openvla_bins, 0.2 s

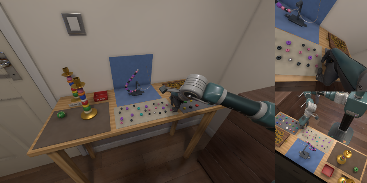R 195 89 548, 1 84 55, 9 -54 83, 10, tips 18 29 106, 18 65 108, 6 44 74, -10 40 66, -21 39 60. Base. Head -18 33. Camera 401, 0 -83 -55

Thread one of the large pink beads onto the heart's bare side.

125 135 133 128 128 128 27 128 128 128 128 128 128 128 128 128 128 128 128 128 128 128 128 128 128 128 128
